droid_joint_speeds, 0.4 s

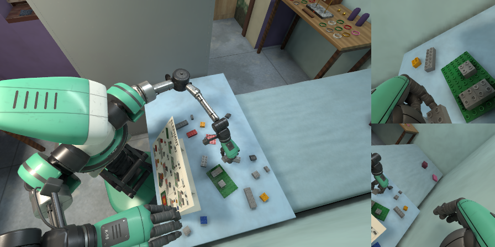R joints 111 18 -21 79 72 -114 -5, 522 -110 1257, 18 8 -98, 56 81 16, 96, tips 15 -12 123, 21 106 124, 4 106 125, -13 107 122, -28 104 102. L joints 83 72 -77 99 78 -47 7, 589 316 797, 0 0 -100, -93 37 0, 15, tips 15 -25 124, 16 -65 126, 6 -45 63, -10 -43 56, -22 -42 51. Torso joints 156. Base. Camera 605 -72 1697, -30 43 -85, 84 54 -3

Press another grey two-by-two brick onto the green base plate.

[-0.01, 0.00, 0.00, 0.01, 0.00, 0.00, 0.00, 0.00, 0.000, 0.000, 0.000, 0.000, 0.000, 0.000, 0.000, 0.000, 0.000, 0.000, 0.000, 0.000, 0.000, 0.000, 0.000, 0.03, -0.65, -0.04, -0.43, -0.28, -0.06, 0.22, 1.00, 0.000, 0.000, 0.000, 0.000, 0.000, 0.000, 0.000, 0.000, 0.000, 0.000, 0.000, 0.000, 0.000, 0.000, 0.000, 0.002, 0.000, 0.000, 0.000]
